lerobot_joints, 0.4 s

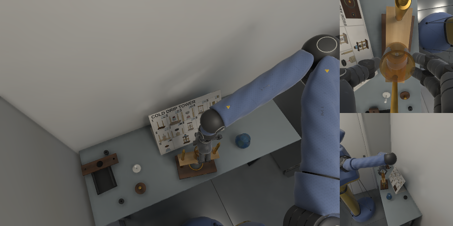R joints 114 45 -120 138 -69 2 22, 519 -217 279, 0 0 -100, -92 39 0, 54, tips 0 -39 176, 15 38 178, -15 38 178. Torso joints 877. Base. Camera 322 87 1342, 39 -25 -89, -56 -83 -1
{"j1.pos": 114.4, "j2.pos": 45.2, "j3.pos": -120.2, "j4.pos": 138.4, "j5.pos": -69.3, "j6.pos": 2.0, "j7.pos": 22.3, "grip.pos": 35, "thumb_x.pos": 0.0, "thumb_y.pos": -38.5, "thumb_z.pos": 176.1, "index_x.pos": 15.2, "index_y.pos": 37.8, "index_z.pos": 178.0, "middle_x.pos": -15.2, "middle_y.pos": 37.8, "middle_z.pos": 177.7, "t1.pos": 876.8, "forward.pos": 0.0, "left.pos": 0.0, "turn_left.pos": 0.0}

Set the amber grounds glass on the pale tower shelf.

{"j1.pos": 113.3, "j2.pos": 45.0, "j3.pos": -120.4, "j4.pos": 138.1, "j5.pos": -69.0, "j6.pos": 0.8, "j7.pos": 22.0, "grip.pos": 26, "thumb_x.pos": 0.0, "thumb_y.pos": -27.7, "thumb_z.pos": 173.6, "index_x.pos": 15.2, "index_y.pos": 28.1, "index_z.pos": 176.2, "middle_x.pos": -15.2, "middle_y.pos": 28.1, "middle_z.pos": 176.0, "t1.pos": 876.8, "forward.pos": 0.0, "left.pos": 0.2, "turn_left.pos": 0.0}
